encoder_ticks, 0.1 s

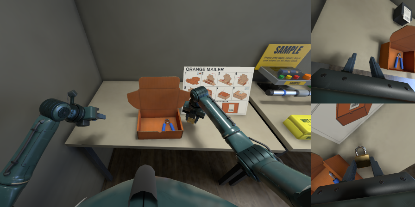R joints 37 19 -28 75 25 -96 50, 550 -241 60, 12 -7 -99, -51 -86 0, 40. L joints 18 33 -14 112 39 -83 25, 511 236 161, 52 -23 -82, -7 -97 23, 40. Torso joints 456. Base. Head -4 43. Camera 112 -6 609, 73 -5 -68, -7 -100 0
2467,2261,1734,2897,2331,955,2614,40,2254,2418,1892,3317,2494,1108,2336,40,456,0,0,2048,2002,2537

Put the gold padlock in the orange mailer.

2477,2264,1739,2917,2335,926,2617,35,2254,2418,1892,3317,2493,1108,2336,40,456,0,0,2048,2003,2537
